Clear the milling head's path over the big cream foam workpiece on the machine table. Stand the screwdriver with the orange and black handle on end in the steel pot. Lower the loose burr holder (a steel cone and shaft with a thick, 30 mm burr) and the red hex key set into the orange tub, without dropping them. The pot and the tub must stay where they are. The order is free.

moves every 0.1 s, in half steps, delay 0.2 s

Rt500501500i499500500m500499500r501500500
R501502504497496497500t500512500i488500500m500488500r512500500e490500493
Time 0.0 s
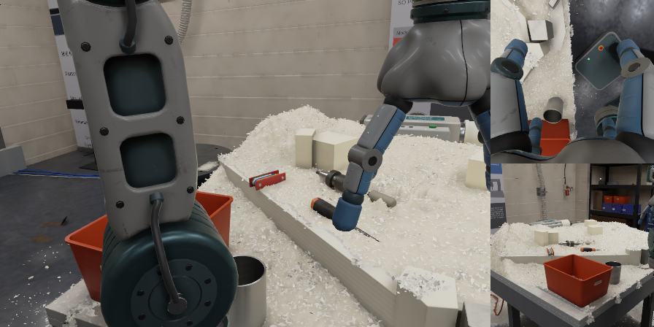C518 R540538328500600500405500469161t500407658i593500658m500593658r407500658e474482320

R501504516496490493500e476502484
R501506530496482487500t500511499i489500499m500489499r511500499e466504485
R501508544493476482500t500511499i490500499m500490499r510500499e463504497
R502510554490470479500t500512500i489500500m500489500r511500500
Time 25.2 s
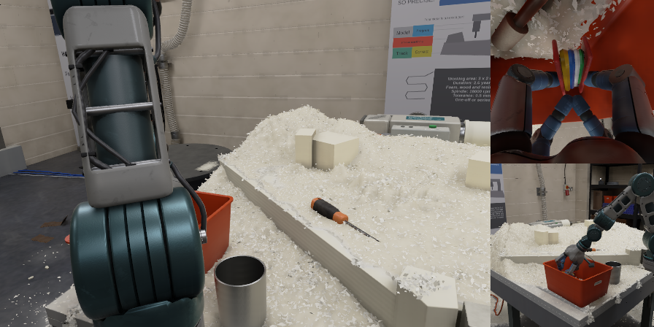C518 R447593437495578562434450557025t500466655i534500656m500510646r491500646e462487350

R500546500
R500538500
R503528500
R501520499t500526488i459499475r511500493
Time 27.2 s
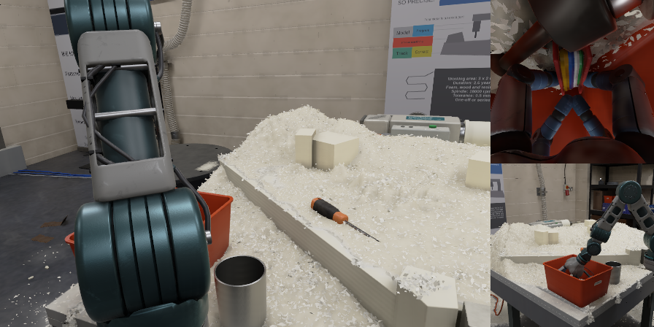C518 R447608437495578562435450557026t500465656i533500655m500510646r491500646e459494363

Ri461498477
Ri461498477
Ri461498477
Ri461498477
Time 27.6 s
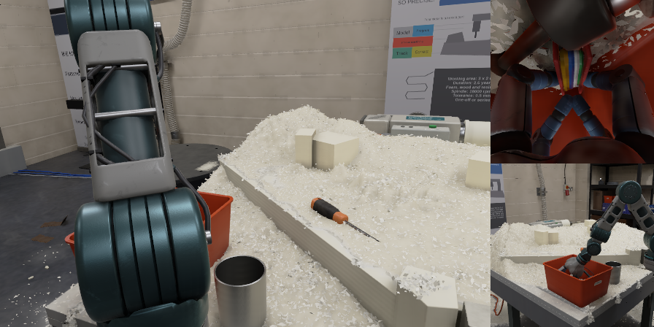C518 R447608437495578562435450557026t500465656i533500655m500510646r491500646e459494363

Ri461498477
Ri461498477
Ri461497477
Ri461497477
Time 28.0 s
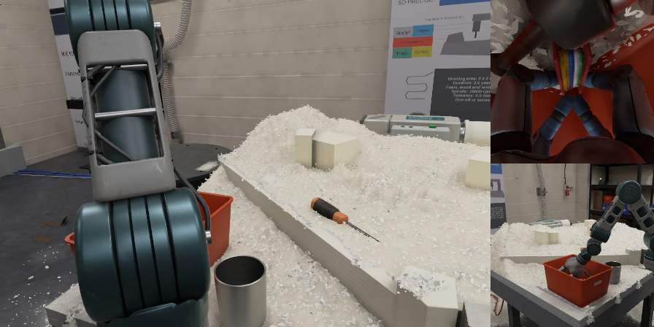C518 R447608437495578562435450557026t500465656i533500655m500510646r491500646e459494363

Ri461497477
Ri461497477
Ri461497477
Ri461497477
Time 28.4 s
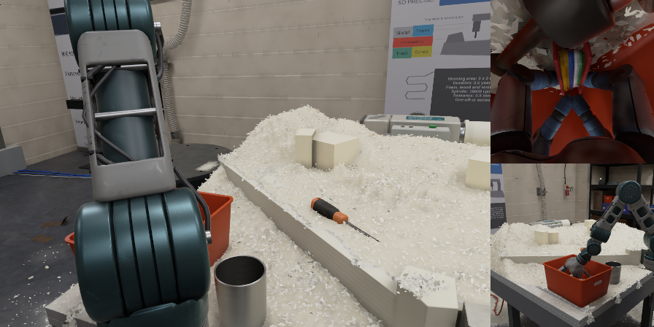C518 R447608437495578562435450557026t500465656i533500655m500510646r491500646e459494363

Ri461497477
Ri461497477
Ri461497477
Ri461496477
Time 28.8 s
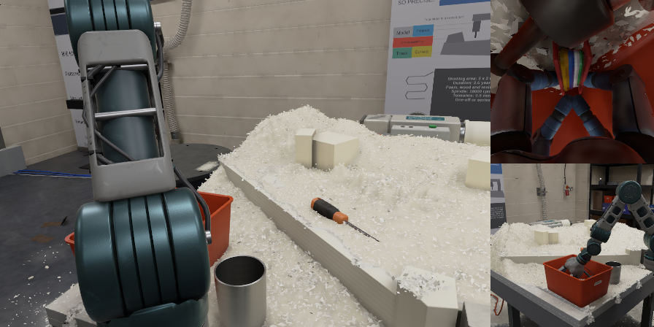C518 R447608437495578562435450557026t500465656i533500655m500510646r491500646e459494363

Ri461496477
Ri461496477
Ri461496478
Ri461496478
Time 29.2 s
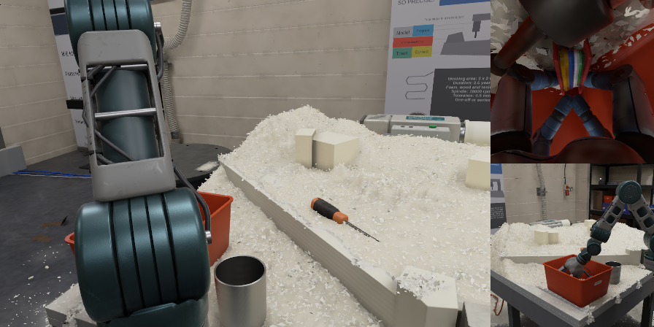C518 R447608437495578562435450557026t500465656i533500655m500510646r491500646e459494363

Ri461496478
Ri461496478
Ri461496478
Rt500526488i463497479m500489493r510500493
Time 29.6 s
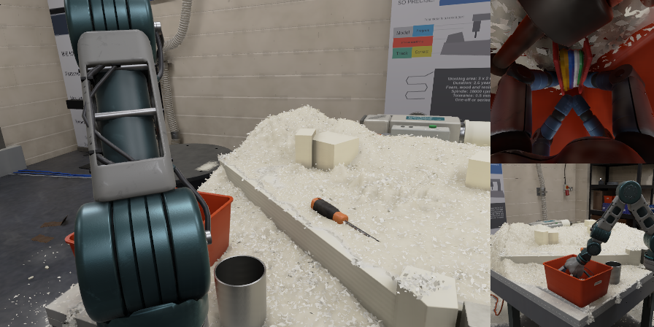C518 R447608437495578562435450557026t500465656i533500655m500510646r491500646e459494363

Rt500513495i481498492m500495497r505500497
Rt500499500i501500500m500501500r499500500
Rt500498500i502500500m500502500r498500500
Rt500497500i504500500m500504500r496500500
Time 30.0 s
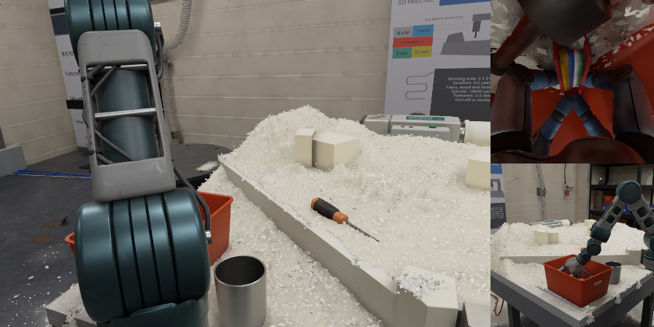C518 R447608437495578562435450557027t500464656i533500655m500510646r491500646e459494363

R499492499t500492500i508500501m500517505r482500505
R499478499t500490501i510500501m500523508r476500508
R500456500t500493501m500523508r477500508
R500438500t500501501i502500501m500516506r483500506
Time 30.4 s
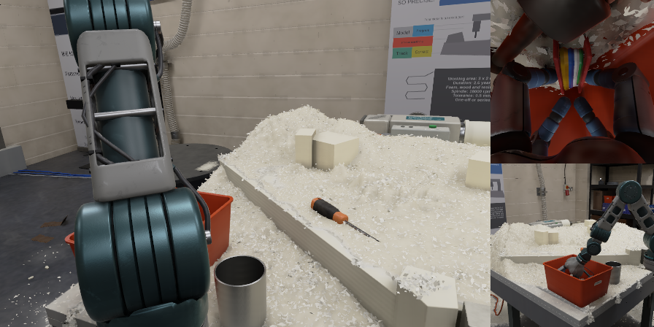C518 R447607437495578562435450557045t500457656i540500656m500521649r480500649e459494362

R501420501m500510503r490500504
R500408500i499500501m500506502r494500502
R500402500m500504501
R499400501r498500500
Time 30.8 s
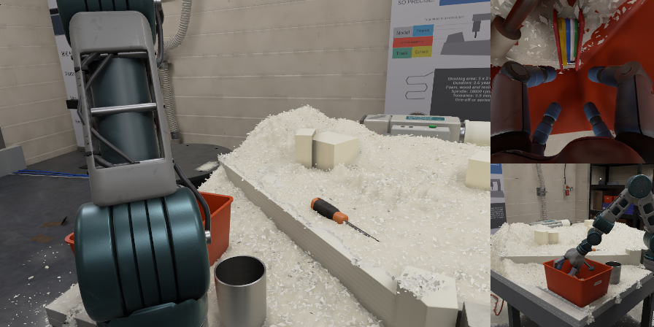C518 R447593437495578562435450557066t500456657i544500657m500541657r459500657e461488353

R500404503
R500412503
R500428500
R499450501
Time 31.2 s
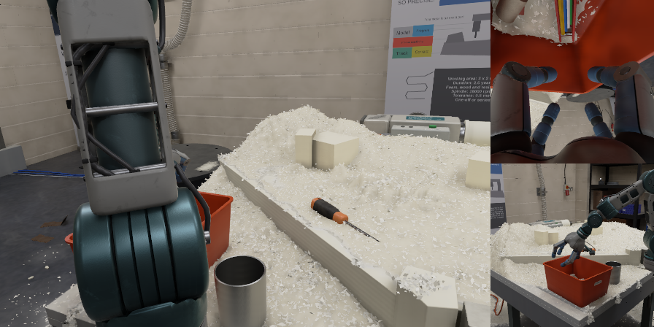C518 R447573437495578562435450557068t500456657i544500657m500543657r457500657e466483340

R500472503
hold
hold
R500500500
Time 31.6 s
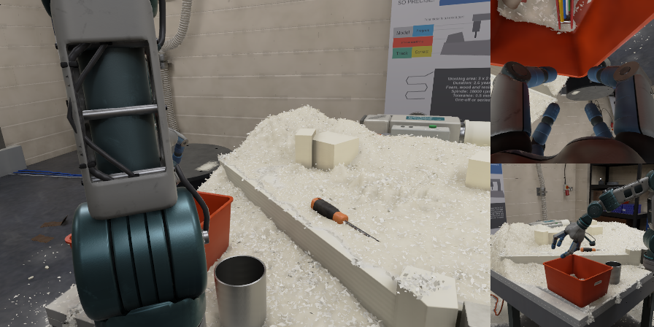C518 R447564437495578562435450557068t500456657i544500657m500543657r457500657e467482334

hold
Rt500499500i501500500m500501500r498500501
Rt500491503i511500502m500509503r489500502
Rt500476504i540500502m500525504r459500502
Rt500464502i559500493m500537502r441500493
Rt500461497i558500485m500539498r442500485
Ri538500484m500528496r462500484
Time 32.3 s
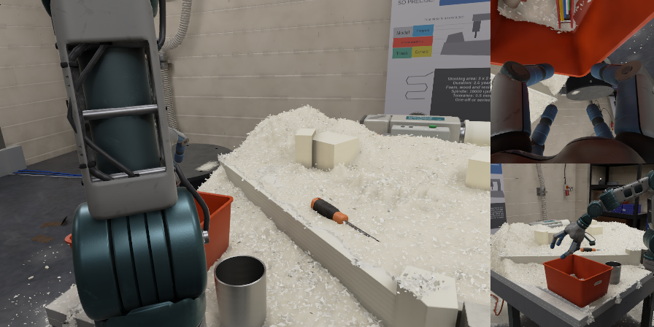C518 R447564437495578562435450557089t500446660i558500660m500553660r443500660e467482334

Ri520500488r479500488
Ri513500490r489500492
Ri510500492r491500493
R503500500t500507500m500494500
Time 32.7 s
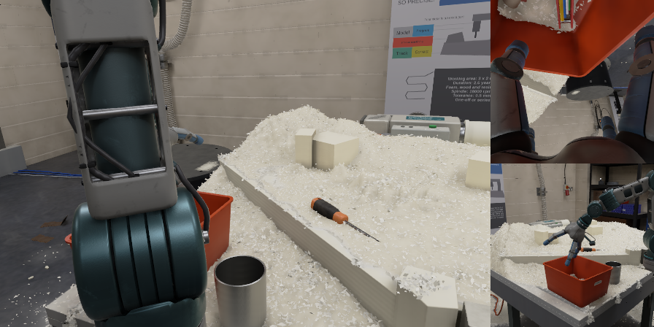C518 R447564437495578562435450557161t500407658i615500646m500591658r385500645e467482334

R516502499497496494500t500512500m500489500
R535504499493488490500t500511500m500489500
R557508498490480484500t500511499m500490499
R574510495488476481500t500511500m500490500
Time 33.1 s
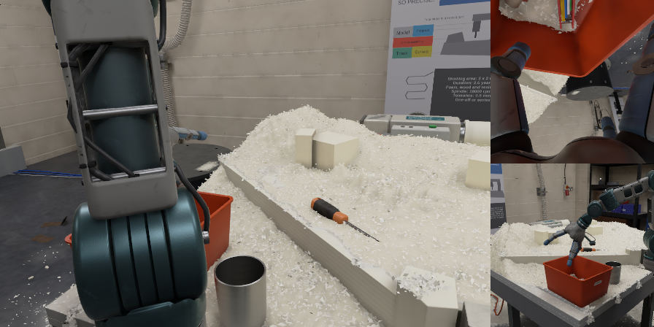C518 R449564437496579562433452557154t500414658i624500638m500587658r376500639e467482334

R582510495486474480500t500511500m500489500
R582510495486472480500t500512500m500489500
R581512497486472480500t500512500m500489500
R581512497485472481500t500512500m500489500
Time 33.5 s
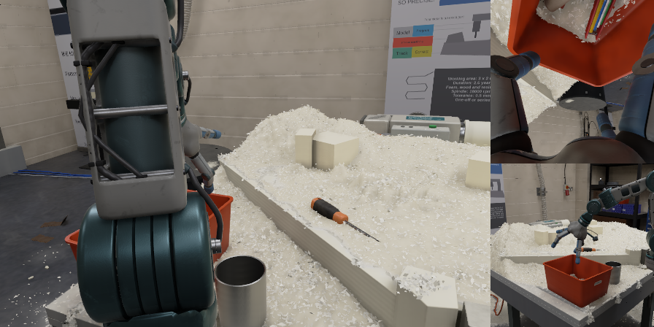C518 R462566436496584554419466548127t500428658i625500638m500574658r376500638e472483335

R581512497485470481500t500512500m500489500
R583512497486470483500t500512500m500489500
R582512495485470484500t500512500m500489500
R581512497485470484500t500512500m500488500
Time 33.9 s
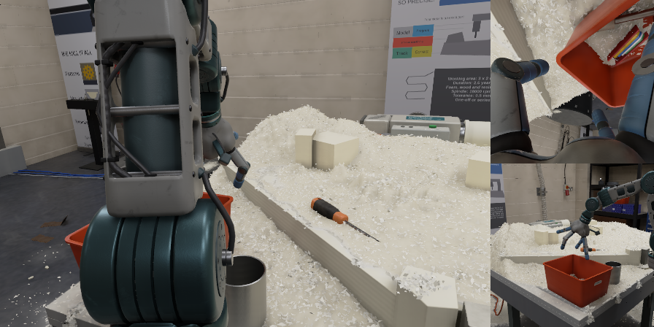C518 R479569436498590544407482532098t500444658i625500638m500561658r376500638e477484339

R581512497485470484500t500512500m500488500
R581512497486470486500t500505500m500487500
R581510497485470487500t500505500m500487500
R581512497485468487500t500506499i499500501m500492498e539528532
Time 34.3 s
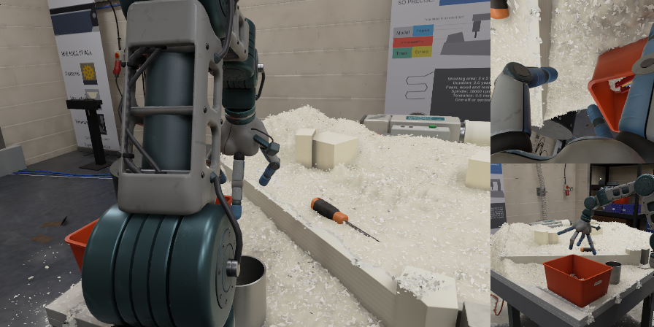C518 R497571435500594534401496511069t500459658i625500638m500547658r376500638e483487345

R581512497485468487500t500518494i497500503m500478491r503500502
R582512495485468490500t500506498i499500501m500489497r501500500
R581512497485468490500t500510496i497500503m500481493r504500503
R579512498483468491500t500491503i501500499m500510504r498500498
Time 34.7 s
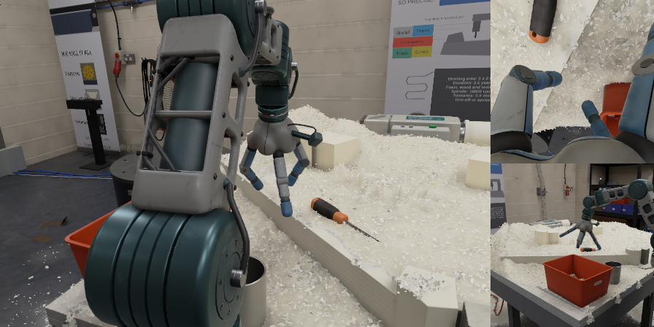C518 R514574434502597523401505488044t500470656i624500639m500532656r377500639e491493352

R576512498485470493500r498500499
R569510497487472493500i502500498
R551508498489480494500t500497501m500506502r499500499
R533504499493486496500
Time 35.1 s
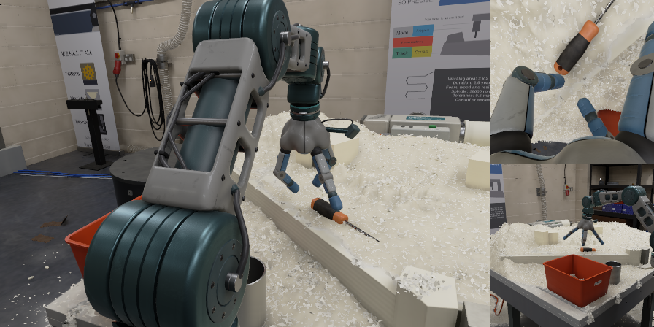C518 R531576433503599512407507464042t500468656i623500639m500529655r377500639e499501360

R516504502
hold
hold
hold
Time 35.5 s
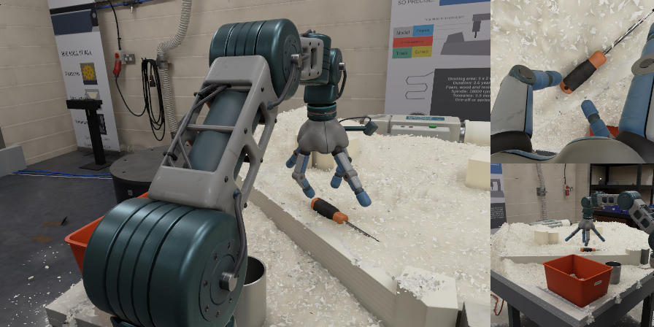C518 R539578433504600507412507453050t500465657i624500638m500535657r376500638e502506364

R500502500
R500516500499500501500
R500532500494500503500
R500544503493500504500
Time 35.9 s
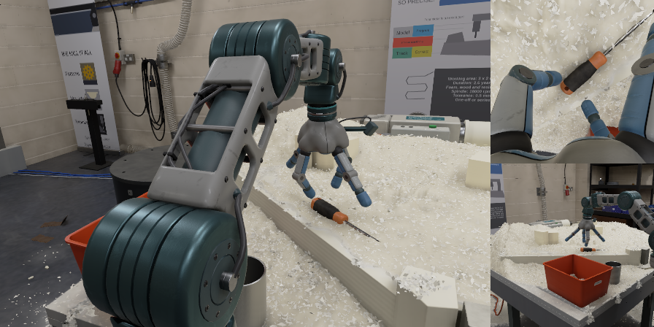C518 R539578433505600508412508454050t500465657i624500638m500535657r376500638e502506364

R500546503493502504500
R501538501
R500528500497500503500
R500514500
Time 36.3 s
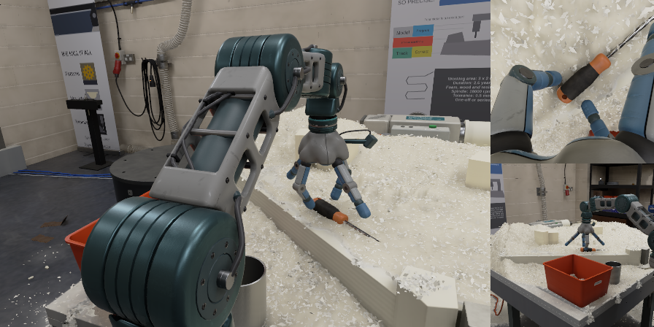C518 R539586433502600503411503454050t500465657i624500638m500535657r376500638e503511368

hold
hold
hold
Rt500511500m500489500
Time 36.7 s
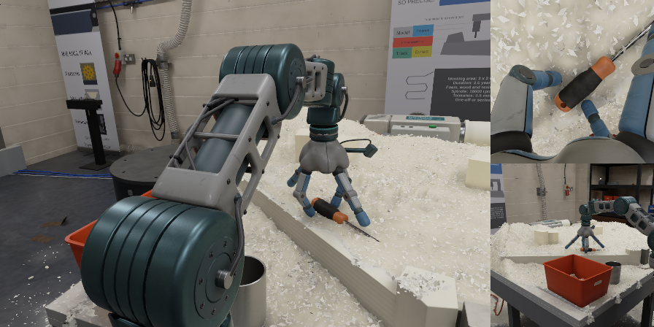C518 R539589433501600502411502454050t500465657i624500638m500535657r376500638e504513369

hold
Rt500512500m500488500
Rt500501500m500498500
Rt500502499i498500502m500496498r502500502
Ri496500503r504500504
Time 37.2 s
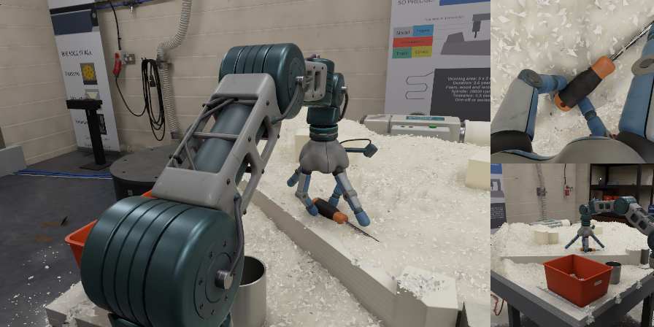C518 R539589433501600502411502454031t500476657i624500638m500525658r376500638e504513369

Rt500505499i495500504m500494498r505500504
Ri495500504r504500504
Rt500504499i493500505r504500503
Ri494500505r505500504
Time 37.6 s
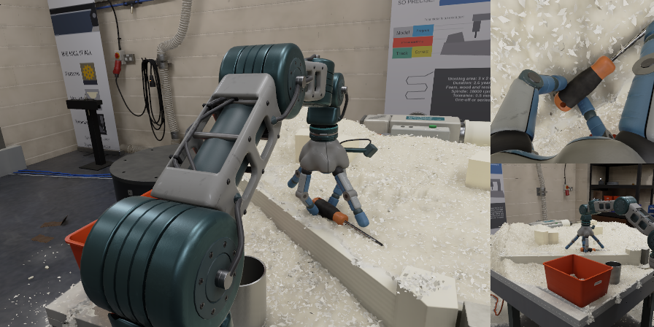C518 R539589433501600502411502454030t500476657i620500641m500525657r379500641e504513369

Ri495500504r503500503
R500498500r504500503
R501490499i498500501r501500501
R501480496
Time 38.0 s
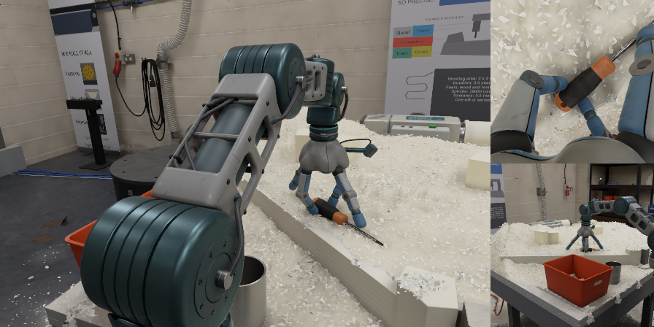C518 R539589433501600502411502454029t500477658i614500647m500525658r384500645e504513369

R503468494
R503456492r498500498
R507444487
R510436482
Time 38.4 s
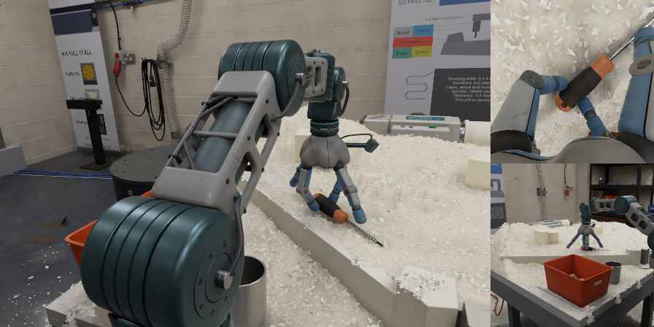C518 R539586432501600502411502454029t500477658i611500648m500525658r385500646e504511368

R515430472499500501500
R517424463
R523424452497500500500
R528430445e516484468
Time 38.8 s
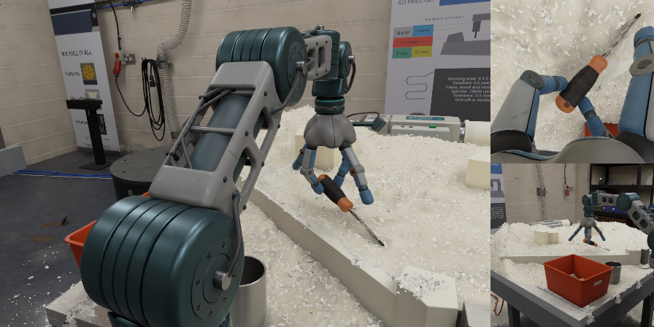C518 R541573429501600502411502454029t500477658i611500648m500525658r383500645e504508365

R530438440499500501500e522486459
R533444434e523486455
R528446434499500501500e516480456
R518448438
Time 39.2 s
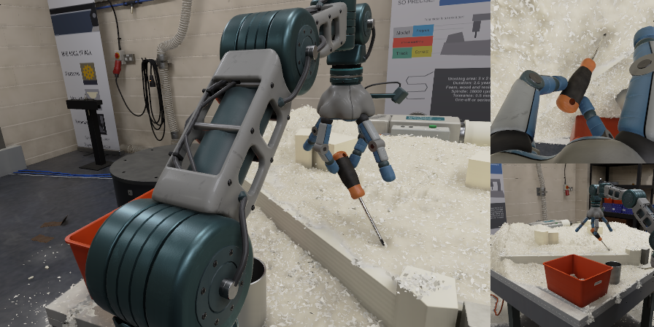C518 R547558418501600501411501454029t500477658i612500648m500525658r383500645e506503358

R505452448
R496458462
R492468474
R493478484
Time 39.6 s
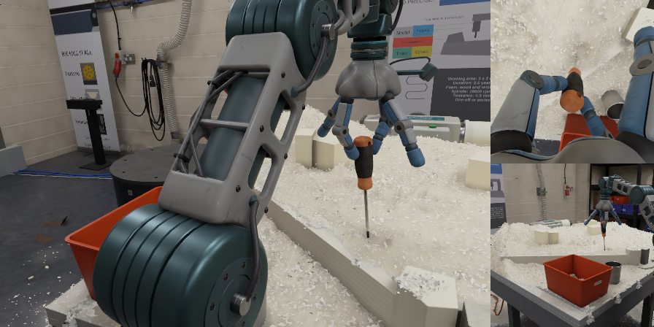C518 R551547405500600501411501454029t500477658i612500648m500525658r383500645e508498349

R497488491
R499496496499500501500
hold
hold
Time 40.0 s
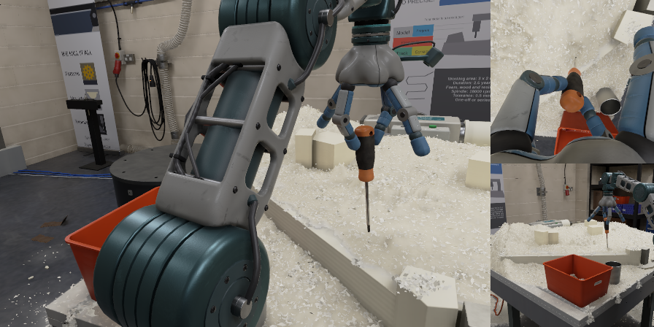C518 R550542401500600501411501454029t500477658i612500648m500525658r383500645e507496346

R500498500
hold
hold
R486498497t500506497i498500501m500490496
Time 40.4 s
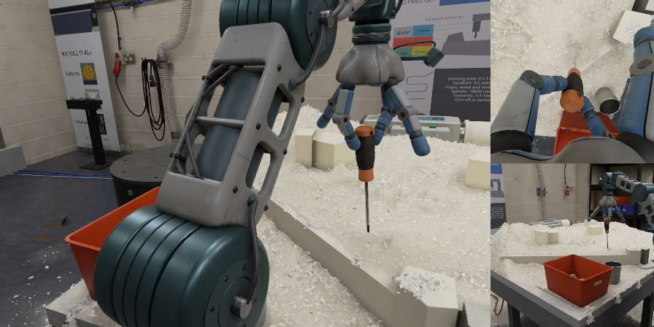C518 R550542401500600500411500454029t500477658i612500648m500525658r383500645e507496346

R470496493t500507497i494500504m500488495r503500502
R449494485i493500504r505500504
R432492479i493500504r506500505
R413490476i493500504r507500505
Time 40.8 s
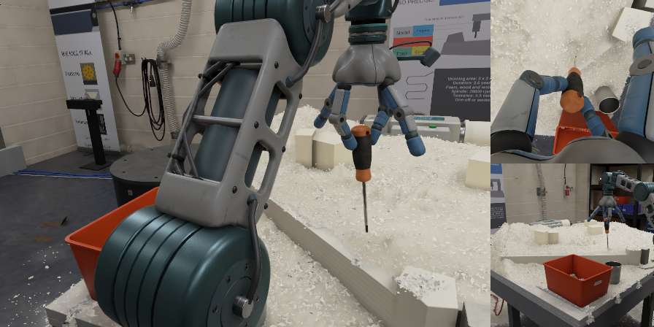C518 R547542400500600500411500454028t500478657i609500649m500524658r384500645e505494344

R400488472i494500503r503500502
R394488469i495500503e448472439
R394486469e454478441
R396486470i498500501m500488495r502500501e458482446
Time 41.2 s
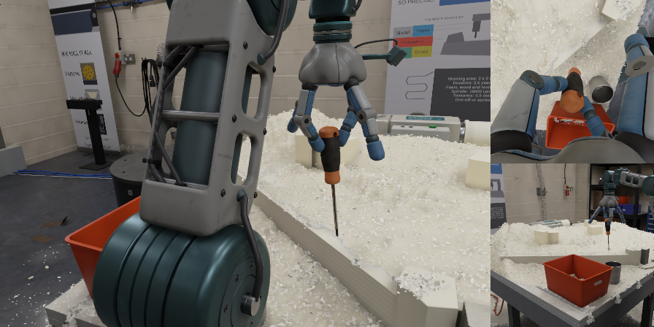C518 R530541396500600501411501454028t500478657i601500654m500524658r391500650e494486333

R397486472e461486451
R401490473r504500502e467492454
R407494476r504500502e472496460
R417510481r505500502
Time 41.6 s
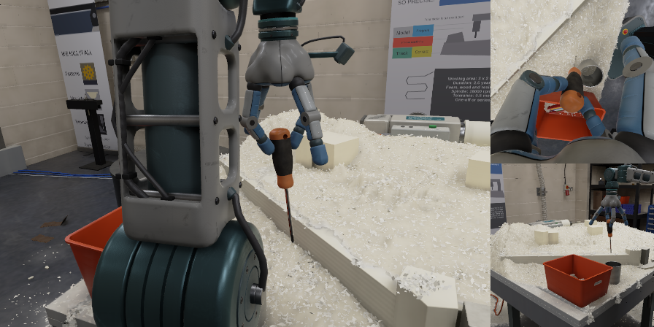C518 R509539389501600501411501454027t500478657i598500656m500524658r393500651e485482321

R428528486r505500502
R449548494499500501500r505500503
R469562502r505500502
R487568507
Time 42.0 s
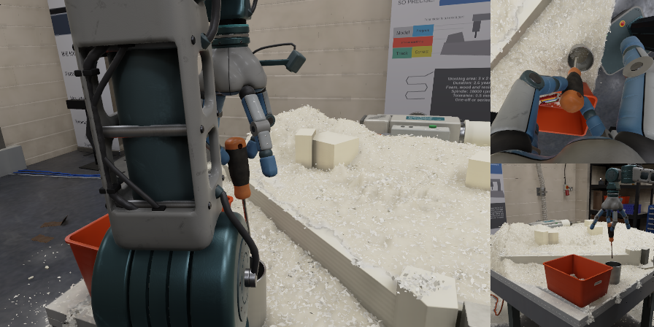C518 R491542384501600501411501454027t500478657i598500656m500524658r398500654e481482313

R496564507
R499558501501500501500
R500554500504500501500
R500550500
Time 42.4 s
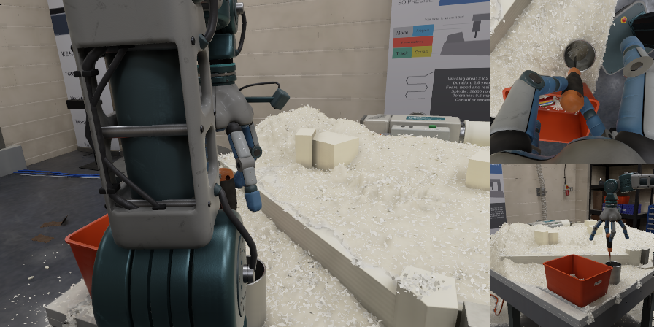C518 R487555385500600500411500454027t500478657i598500656m500524658r403500656e480482314

R500544500504500501500
R500540500
R500534500
R500528500
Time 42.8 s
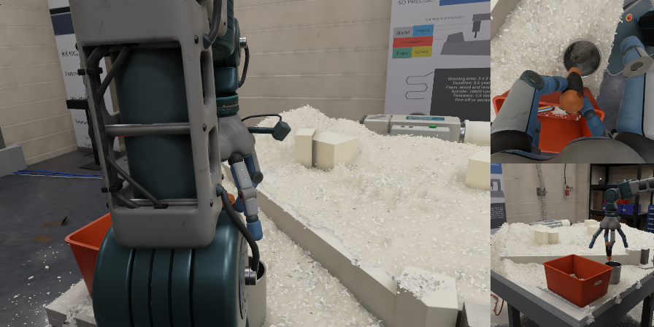C518 R487566385499600502411500454027t500478657i598500656m500524658r403500656e481482315

R499524501
R497516506
R496510507
R497506506
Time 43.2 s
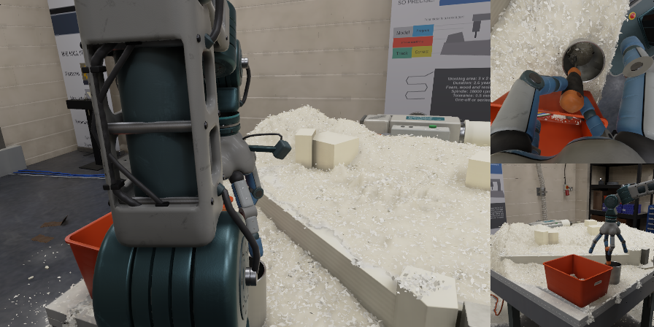C518 R487573385499600503411500454027t500478657i598500656m500524658r403500656e481482317

hold
hold
Rt500503499m500494498
R500504500t500499500m500500501
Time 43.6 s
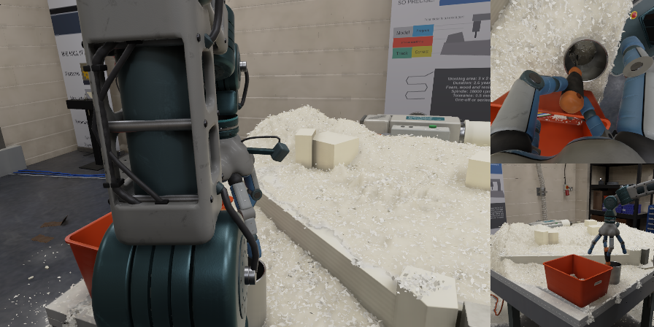C518 R486573387499600503411500454027t500478657i598500656m500524657r403500656e481482318

Rt500498500m500502500
Rt500496500m500504500
Rt500489500i508500496m500510499r492500496
R500496500t500478500i515500492m500522499r483500491
R500484500t500470500i515500491m500530500r484500491
R500470500503500500500t500471500i514500490m500529500r483500489
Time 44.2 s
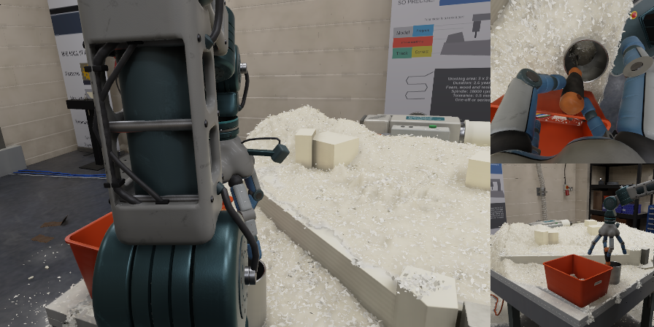C518 R486574387499600503411500454038t500472657i599500655m500529658r402500655e481482318

R500450500503500497500t500482500i512500491r488500491
R500432500i510500492r491500493
R497420500503500497500r495500495
R500416500501500496500i503500497
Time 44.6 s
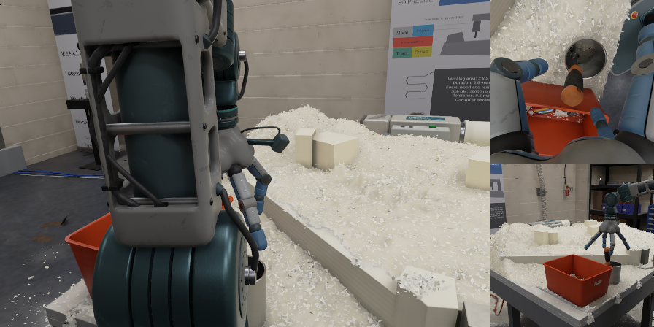C518 R487568386500600504411502454103t500438658i617500644m500560658r381500643e481482315

R500430500501500496500
R499454501
R500478500
hold
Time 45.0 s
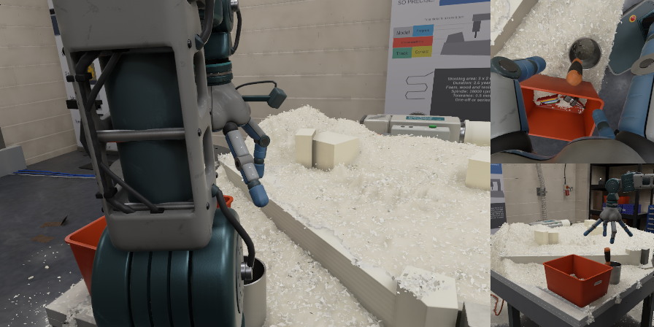C518 R486551387502600506411505454109t500436658i624500639m500564657r377500639e480482311

hold
hold
hold
hold
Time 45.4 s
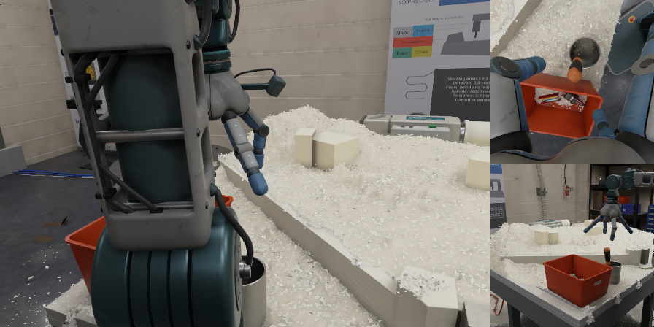C518 R486549386502600506411505454109t500436658i624500638m500564657r376500639e479482311

hold
hold
hold
hold
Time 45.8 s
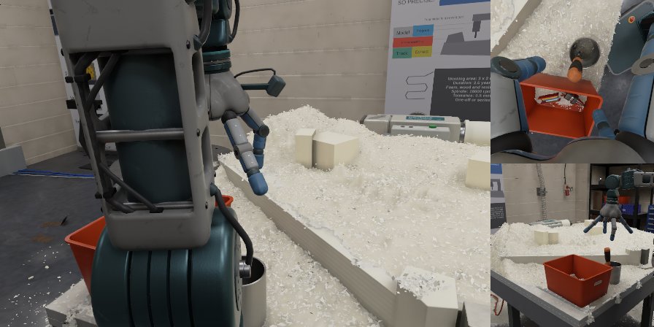C518 R486549387502600506411505454109t500436658i624500638m500564657r376500639e479482311

hold
